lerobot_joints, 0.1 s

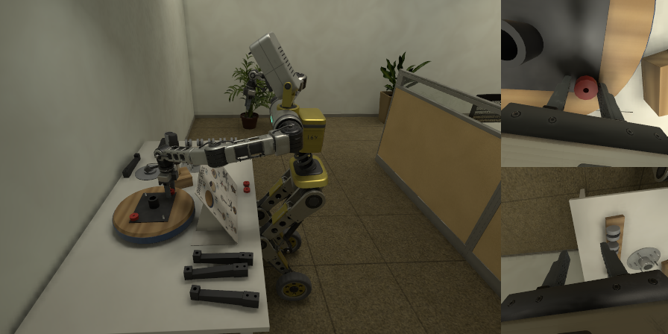R joints 68 123 -65 106 -74 81 156, 231 -570 273, 20 0 -98, -16 99 -4, 52. L joints 82 16 -98 47 91 -78 -154, 587 150 82, 0 0 -100, -11 -99 0, 45. Torso joints 321. Base. Camera 217 1204 839, -1 -86 -51, -100 0 1
{"right_j1.pos": 68.3, "right_j2.pos": 123.5, "right_j3.pos": -65.0, "right_j4.pos": 106.3, "right_j5.pos": -74.0, "right_j6.pos": 81.5, "right_j7.pos": 156.2, "right_grip.pos": 48, "left_j1.pos": 82.2, "left_j2.pos": 15.6, "left_j3.pos": -97.9, "left_j4.pos": 47.4, "left_j5.pos": 91.4, "left_j6.pos": -77.7, "left_j7.pos": -154.4, "left_grip.pos": 41, "t1.pos": 320.9, "forward.pos": 0.0, "left.pos": 0.0, "turn_left.pos": 0.0}

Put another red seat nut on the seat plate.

{"right_j1.pos": 68.3, "right_j2.pos": 123.5, "right_j3.pos": -65.0, "right_j4.pos": 106.3, "right_j5.pos": -74.0, "right_j6.pos": 81.5, "right_j7.pos": 156.2, "right_grip.pos": 48, "left_j1.pos": 82.3, "left_j2.pos": 15.4, "left_j3.pos": -97.9, "left_j4.pos": 47.2, "left_j5.pos": 91.5, "left_j6.pos": -77.8, "left_j7.pos": -153.4, "left_grip.pos": 41, "t1.pos": 321.0, "forward.pos": -0.1, "left.pos": 0.0, "turn_left.pos": 0.0}
